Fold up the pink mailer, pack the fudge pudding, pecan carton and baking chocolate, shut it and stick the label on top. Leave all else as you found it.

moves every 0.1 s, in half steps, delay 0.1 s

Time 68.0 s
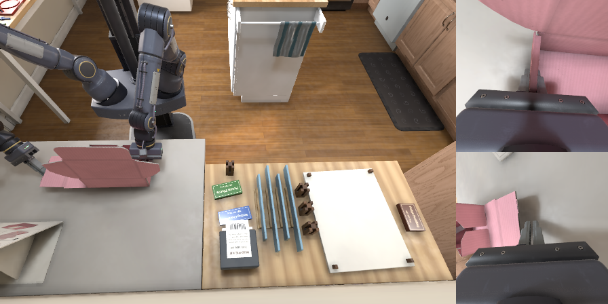C559 R327702344553576462417555494005e297602422 L424704347493590457401488492009e444598428

R513484504 L499498503499500494500
R508482503 L499500503502500490500
R511478503 L496500502501500488500
R518466504 L498500501499500489500
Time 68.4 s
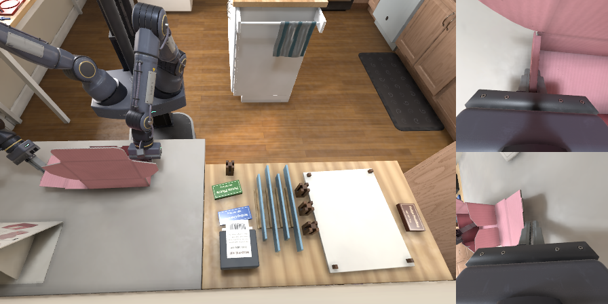C559 R329698344554575462418556494005e299600424 L424704347499591458400495491009e439598428

R527452504500500500523 L498498501500500491500
R534446505
R539448505500500500540
R547456505500500500540
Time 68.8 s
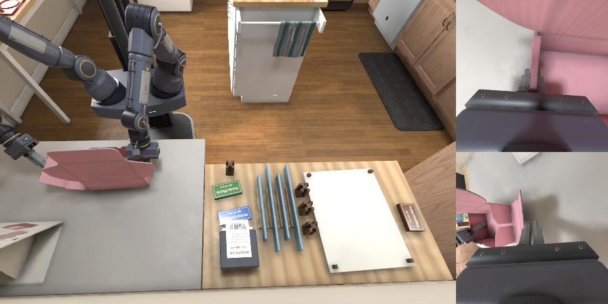C559 R334689345554575462417556494005e302597428 L424704347503591458400499491009e435598428

R557464507500500500540
R574470509500500500538
R591476511
R595488510
